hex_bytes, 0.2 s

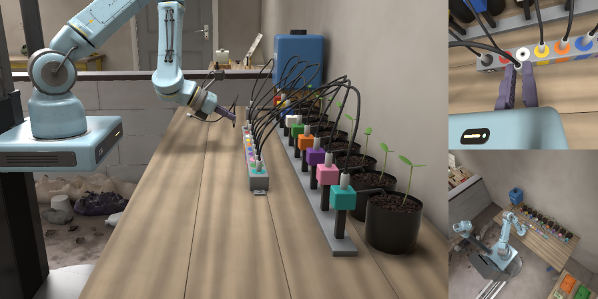R 17 262 1095, 87 48 2, 2 0 -100, 11. Base. Camera 359, 0 31 95, 100 1 0

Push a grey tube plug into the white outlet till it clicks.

7F880280D7CC80B800FE3800800800
